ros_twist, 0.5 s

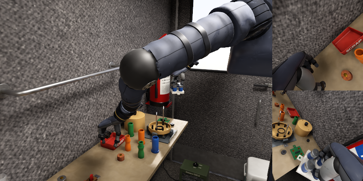R 485 -295 978, 0 0 -100, 80 60 0, 12, tips 15 28 124, 15 66 125, 6 45 62, -10 43 56, -22 42 51. L 511 323 865, -2 17 -99, -99 -12 -1, 29, tips 15 -16 124, 15 -77 125, 6 -43 74, -10 -40 66, -22 -39 59. Base. Camera -20 852 1305, 57 -78 -27, -81 -58 -2

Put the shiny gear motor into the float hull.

right_twist: {linear: {x: 0.000, y: 0.000, z: 0.000}, angular: {x: 0.00, y: 0.00, z: 0.00}}
right_gripper: {position: 0.000}
right_thumb: {thumb_x: 0.000, thumb_y: 0.000, thumb_z: 0.000}
right_index: {index_x: 0.000, index_y: 0.000, index_z: 0.000}
right_middle: {middle_x: 0.000, middle_y: 0.000, middle_z: 0.000}
right_ring: {ring_x: 0.000, ring_y: 0.000, ring_z: 0.000}
right_little: {little_x: 0.000, little_y: 0.000, little_z: 0.000}
left_twist: {linear: {x: 0.078, y: 0.217, z: 0.002}, angular: {x: 0.00, y: 0.00, z: 0.00}}
left_gripper: {position: 0.029}
left_thumb: {thumb_x: 0.000, thumb_y: 0.000, thumb_z: 0.000}
left_index: {index_x: 0.000, index_y: 0.000, index_z: 0.000}
left_middle: {middle_x: 0.000, middle_y: 0.000, middle_z: 0.000}
left_ring: {ring_x: 0.000, ring_y: 0.000, ring_z: 0.000}
left_little: {little_x: 0.000, little_y: 0.000, little_z: 0.000}
cmd_vel: {linear: {x: 0.000, y: 0.000}, angular: {z: 0.000}}
